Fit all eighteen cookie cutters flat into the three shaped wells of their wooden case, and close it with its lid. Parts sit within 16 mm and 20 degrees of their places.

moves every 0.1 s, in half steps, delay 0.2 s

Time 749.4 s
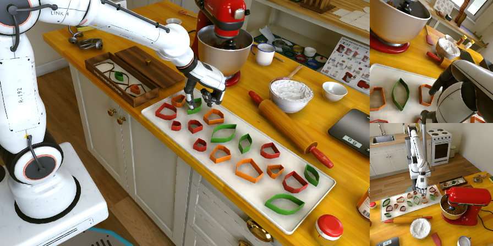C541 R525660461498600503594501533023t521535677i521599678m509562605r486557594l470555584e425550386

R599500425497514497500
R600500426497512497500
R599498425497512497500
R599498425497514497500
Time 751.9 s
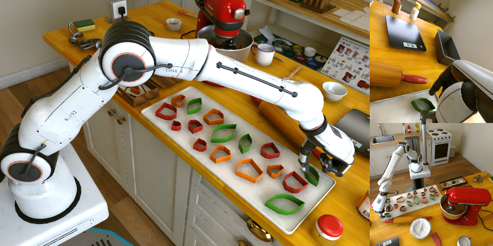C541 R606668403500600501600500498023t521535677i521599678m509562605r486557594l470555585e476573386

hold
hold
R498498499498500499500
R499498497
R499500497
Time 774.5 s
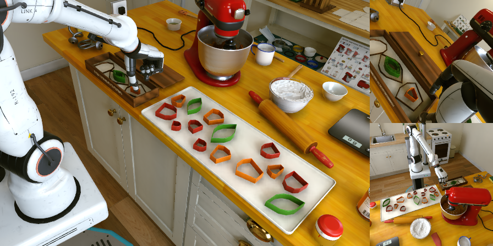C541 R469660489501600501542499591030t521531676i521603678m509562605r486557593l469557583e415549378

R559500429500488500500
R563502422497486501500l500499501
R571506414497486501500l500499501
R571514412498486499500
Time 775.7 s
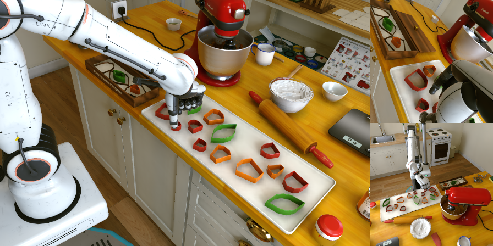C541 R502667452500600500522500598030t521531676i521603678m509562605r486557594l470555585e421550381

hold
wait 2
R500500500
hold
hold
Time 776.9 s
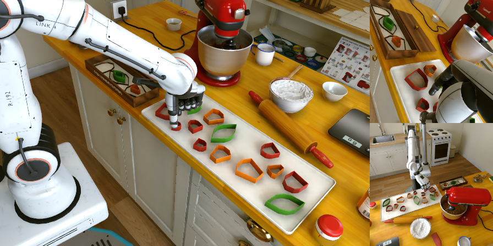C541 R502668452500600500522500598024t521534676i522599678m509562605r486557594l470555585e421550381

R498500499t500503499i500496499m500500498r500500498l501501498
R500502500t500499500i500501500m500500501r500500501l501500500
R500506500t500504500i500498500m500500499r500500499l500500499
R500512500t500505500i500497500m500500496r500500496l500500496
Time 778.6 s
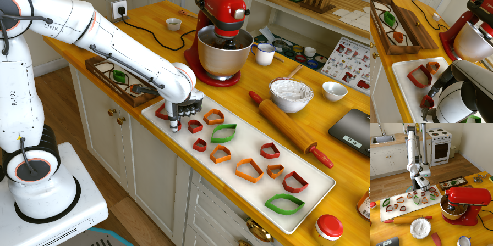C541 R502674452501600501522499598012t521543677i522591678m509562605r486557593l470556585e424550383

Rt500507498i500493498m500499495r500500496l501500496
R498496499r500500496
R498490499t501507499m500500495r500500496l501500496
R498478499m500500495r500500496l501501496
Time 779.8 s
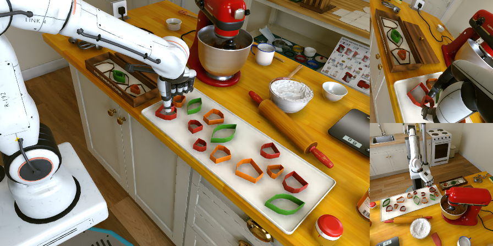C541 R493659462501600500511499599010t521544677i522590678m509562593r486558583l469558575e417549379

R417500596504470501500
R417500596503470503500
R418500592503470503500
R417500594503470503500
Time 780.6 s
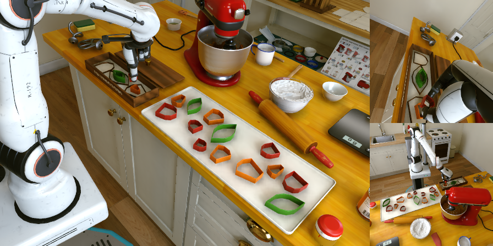C541 R456658503501600498466502594010t521544677i522590678m509563592r486560582l469558574e425551394

R417502594503472503500
R421508591503472503500
R425514586503472503500
R438518570504478501500
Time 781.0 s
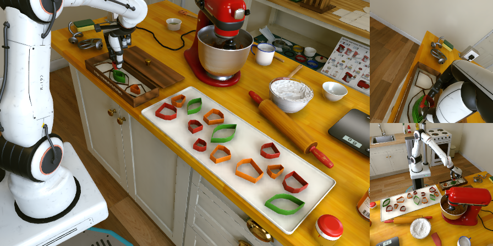C541 R438659524501600498446502584010t521544677i522590678m509563592r486560582l469558574e427556410

R455520549506484502500
R474514528505492504500
R491508512503498503500
hold
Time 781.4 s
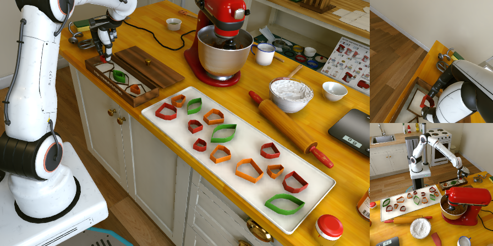C541 R424662539501600499432502574010t521544677i522590678m509563592r486560582l469558574e427563425

hold
hold
R499500497502500501500
hold
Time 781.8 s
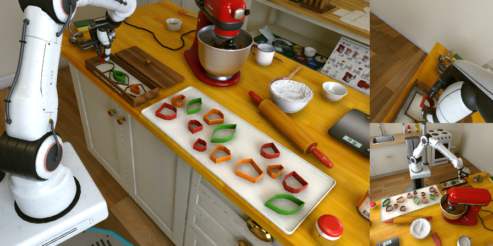C541 R423664541500600500431500573010t521544677i522590678m509563592r486560582l469558574e428565427

R503498499
R505496498498502499500
R505498498
R501502498
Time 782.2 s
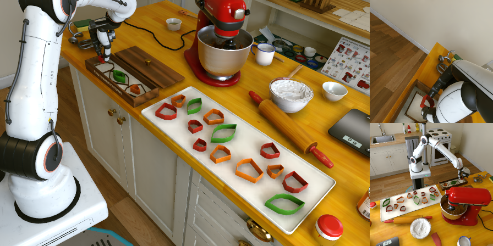C541 R423664541499600500431499573010t521544677i522590678m509563592r486560582l469558574e428565427

R501506498
R499512497
R499518497
R499522497
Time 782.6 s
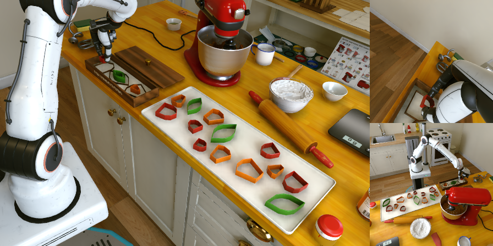C541 R423665541500600499432500573010t521544677i522590678m509563592r486560582l469558574e428565427

R501522496
R500520496
R499514497
R501506498
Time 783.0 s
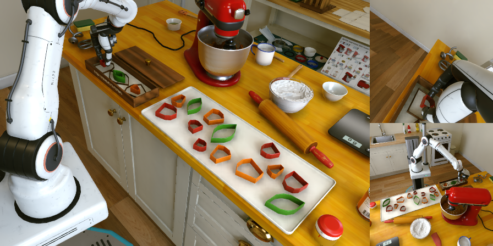C541 R423670541500600499432500573010t521544677i522590678m509563592r486560582l469558574e428566429

R501502498
hold
hold
hold
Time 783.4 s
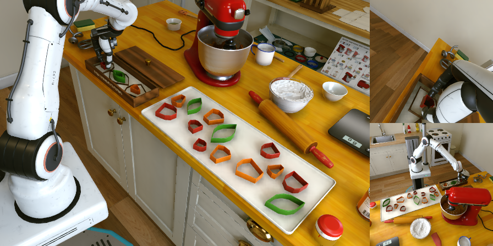C541 R424672541500600499432500573010t521544677i522590678m509563592r486560582l469558574e429567430

hold
hold
R500496496
hold
hold
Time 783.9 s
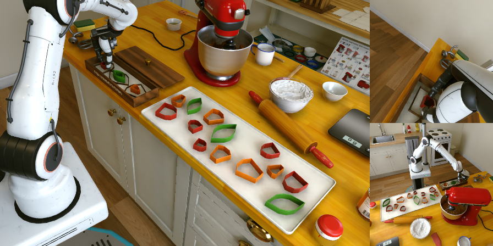C541 R424672541500600499432500573010t521544677i522590678m509563592r486560582l469558574e429567430

hold
Rt500503499i501497499
R499500497t500499500i500499500
R499498497i500501500
R499494497t500499500i499502500
R501482498t500498500i499502500
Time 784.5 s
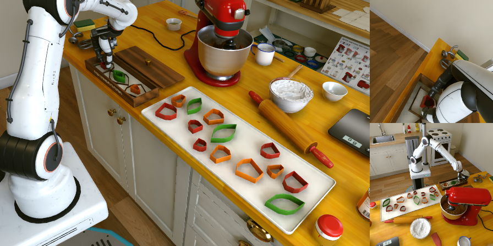C541 R424672541500600499432500573012t521543677i522590678m509563592r486560582l469558574e428566430

R501470496t500497500i500503500
R505458493500502500500t500492500i500507500m500498504r500498504l501498503
R510452487500504500500i500506500m500499507r500497505l501497504
R526460467500510500500t500496500m500500505r500499503l501497505
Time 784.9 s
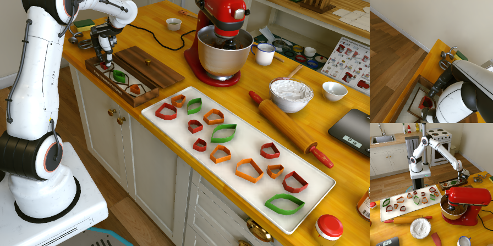C541 R424669541500600499432500573015t521541677i521593678m509563592r486560582l469558574e428566428

R544474444500516500500m500500503r500500503l501498504
R560488425500522500500m500500503r500500503l500500502
R573494413500528500500r500500503l500500503
R579496404498530499500m500500503r500500503
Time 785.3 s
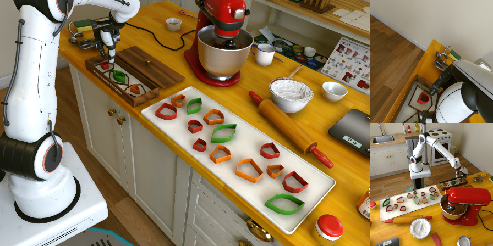C541 R429661534499600500438500578024t521535677i521599678m509562598r486558587l470555580e428560420

R580498403498530499500m499500503r500500503l501500502
R580498403498530499500m499500503r500500503l501501502
R581498403496530499500m500500503
R579498404496530499500m500501503r500499502
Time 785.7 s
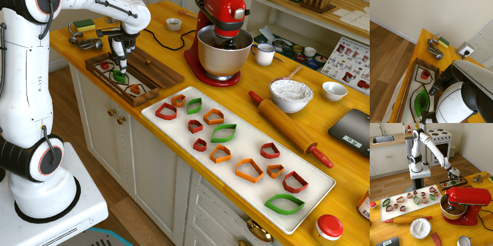C541 R446661515499600501457499590024t521534677i521599678m509561602r486558591l470555583e427554403

R579498404496530499500
R581498403497530497500
R581500403497530497500
R579500404496530499500
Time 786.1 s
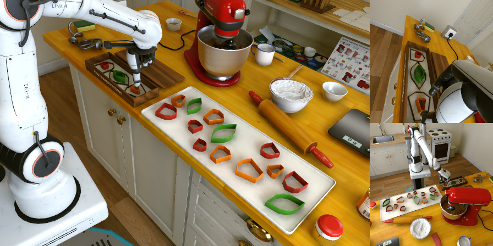C541 R464660495498600501479498598025t521534677i521599678m509562605r486557594l470556584e423550389

R581500405496530499500
R583498404496530499500
R581498403496530499500
R579500404494530498500
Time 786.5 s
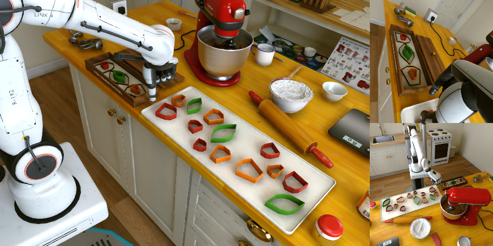C541 R482661474499600502503498600025t521534677i521599678m509562605r486557594l470556584e418550381

R581502405494530498500
R583502406496530499500
R581506405496530499500
R577516410496528499500
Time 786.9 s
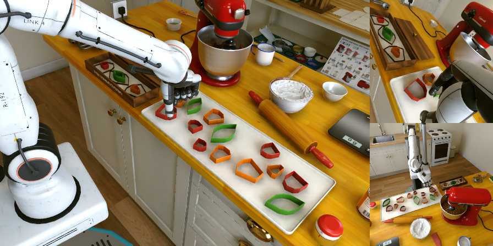C541 R500661454499600502526499597025t521534677i521599678m509562605r486557594l470556584e416549379

R569524418496526499500
R552528439496520499500
R533526459497512497500
R516516481497506497500
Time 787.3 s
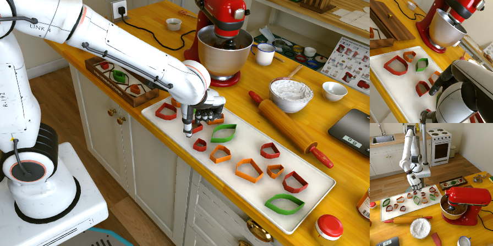C541 R517664435499600502546499589025t521534677i521599678m509562605r486557594l470556584e421550380

R505508493
hold
hold
hold
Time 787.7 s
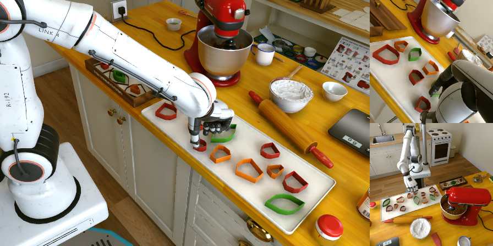C541 R522668429500600501551499586025t521534677i521599678m509562605r486557594l470556584e424550380

R500500500
hold
R501502503
hold
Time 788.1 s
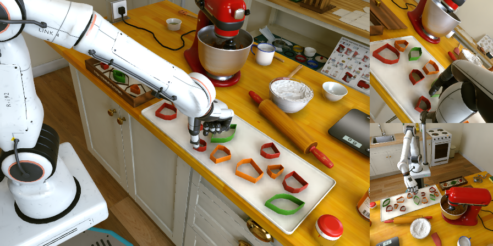C541 R522668429500600500551500586025t521534677i521599678m509562605r486557594l470556584e424550380

hold
hold
R499498497
R497498497499498497500
R497502497
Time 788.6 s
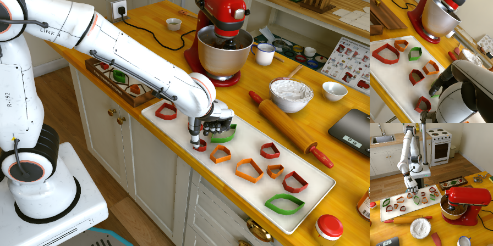C541 R522668430500600500551500586025t521534677i521599678m509562605r486557594l470556584e425550381

R498504499
R500510500
R500516500
R498518499
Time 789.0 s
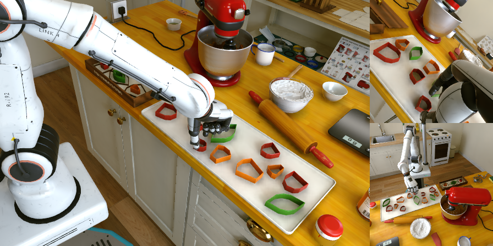C541 R522669429501600500550500586025t521534677i521599678m509562605r486557594l470556584e424550380

R498518499
R498512499
R500506500
hold
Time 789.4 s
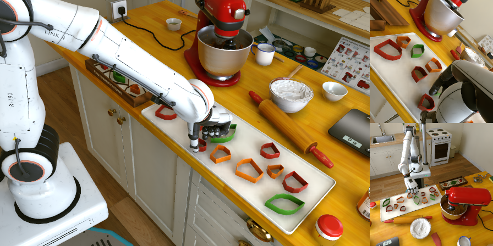C541 R522673429501600500550500586025t521534677i521599678m509562605r486557594l470556584e427550381

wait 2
R499500497
Rt501504500i500496500
Rt501506500i500494500
Rt500505500i500494500
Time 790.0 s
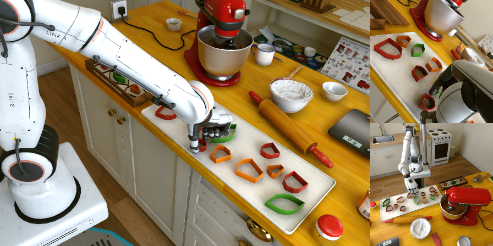C541 R522674429501600500550500586024t521535677i521599678m509562605r486557594l470556584e428550381

Rt500505500i500494500
Rt500501500i500498500
Rt500504499i500495499m500500499r500500498l500500499
R500498500t500506498i500493498m500500495r500500496l500500496
R500494500r500500496l501500496
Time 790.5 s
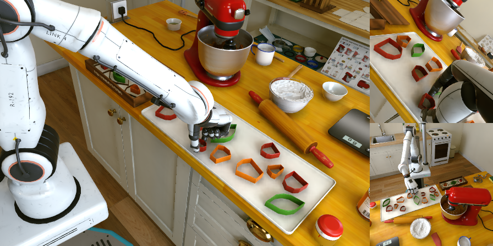C541 R522674429501600500550500586017t522540677i522594679m509562605r486557594l470556584e428550381

R498486499t501508498i501492498m500500495r500500496l501501496
R498468499m500500496r500500496l501501496
R497454503m500500496r500500496
R484446517500494500500m500500496r500501496l500501497
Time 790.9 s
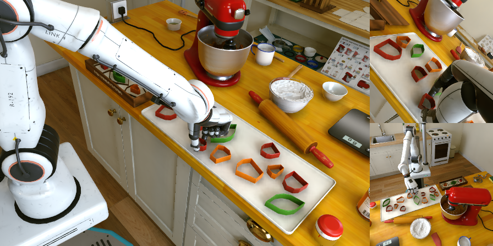C541 R522672429501600500550500586016t521540676i521593678m509562600r486557589l470556580e427550381

R469448535500488500500t500507499m500500496r499501497l500501497
R449460559499482502500m500501496r499501497
R432476579499474502500
R423490590500470500500r500502498l500501499
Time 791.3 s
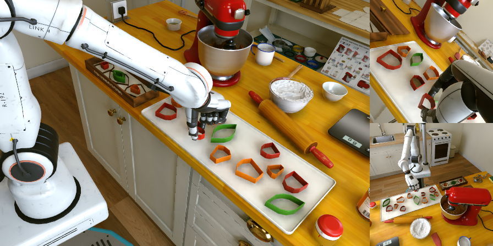C541 R518662433502600500547499588016t522540677i522593678m509562594r486558584l470558576e419549380

R417496596501468503500
R417500596501468503500
R417500596504468501500
R416500598503468503500
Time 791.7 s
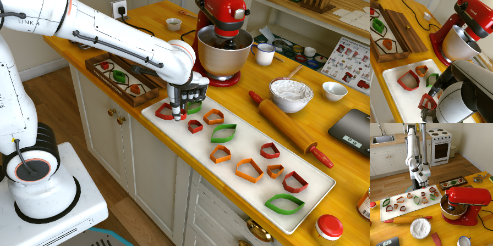C541 R502658452502600499527501596016t521540677i522593678m509563592r486559582l469559574e415549378

R416500598503468503500
R416500598503468503500
R415500595503468503500
R417500596506468502500
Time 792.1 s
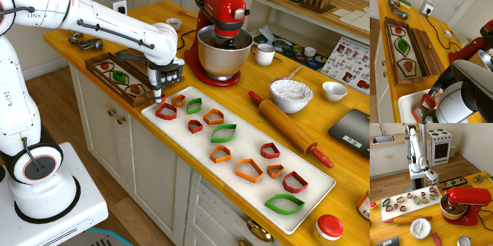C541 R483659473502600498503502600016t521540677i522593678m509563592r486559581l469559574e417549380

R417500596506468502500
R416500598503468503500
R416500598503470503500
R416500598505468504500
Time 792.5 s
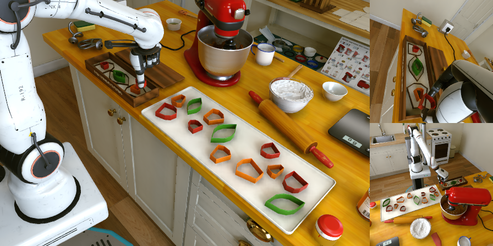C541 R465658494502600499478502598016t521540677i522593678m509563592r486559581l469559574e422550388

R417500594505468504500
R417502596503468503500
R417506596504470501500
R421512591504470501500
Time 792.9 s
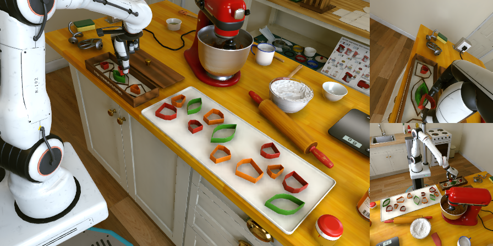C541 R446658515501600499455502589016t521540677i522593678m509563592r486559581l469559574e427553403

R426516583505472504500
R444518564505480504500
R464518542503488503500
R482512519504494501500
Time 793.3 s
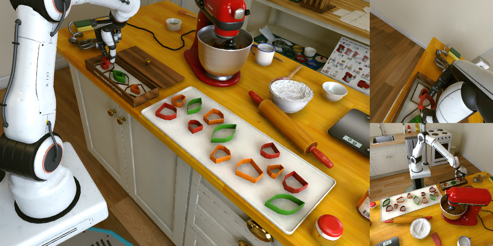C541 R428661535501600499436502577016t521540677i522593678m509563592r486559581l469559574e428561421

R494506504504498501500
hold
hold
hold
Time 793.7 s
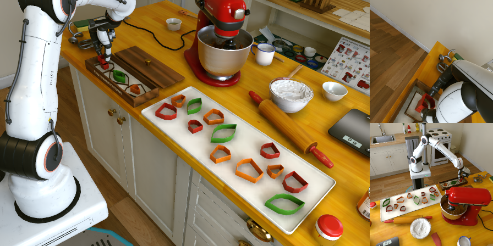C541 R423663541501600499431501573016t521540677i522593678m509563592r486559581l469559574e427565427

hold
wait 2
R501496496
R501496496502502501500
R501500496t502508498r499501500
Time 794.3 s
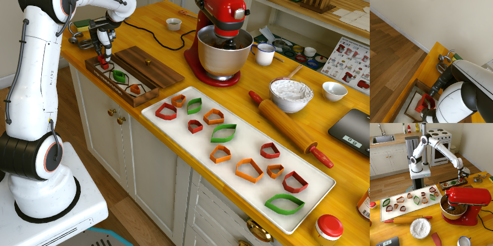C541 R423664541500600500432500573016t521540677i522593678m509563592r486559581l469559574e428564427

R501504496
R501508498
R501514498
R499520497
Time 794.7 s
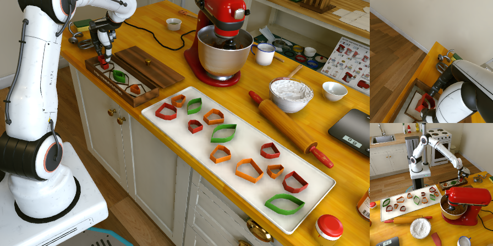C541 R423664541500600501432499573016t522540677i522593678m509563592r485560582l469559574e428564426

R499522497
R499520497
R499518497
R499512497
